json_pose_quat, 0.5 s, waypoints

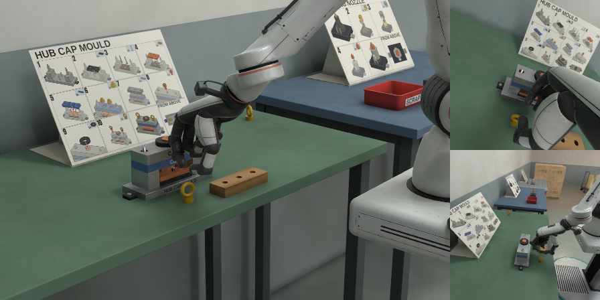R 495 316 67, 9 19 -98, 97 -24 4, 12, tips 24 43 154, 25 90 156, 9 62 106, -14 57 94, -31 55 85. Base. Camera -550 1365 608, 63 -71 -32, -75 -67 -1
{"arm": {"position": [0.495, 0.316, 0.067], "rotation": [0.047, -0.781, -0.615, -0.096], "gripper": 0.012, "thumb": [0.024, 0.043, 0.154], "index": [0.025, 0.090, 0.156], "middle": [0.009, 0.062, 0.106], "ring": [-0.014, 0.057, 0.094], "little": [-0.031, 0.055, 0.085]}, "base": [0.000, 0.000, 0.000]}

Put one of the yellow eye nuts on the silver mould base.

{"arm": {"position": [0.496, 0.316, 0.006], "rotation": [0.050, -0.781, -0.615, -0.098], "index": [0.025, 0.091, 0.156], "little": [-0.030, 0.055, 0.085]}}
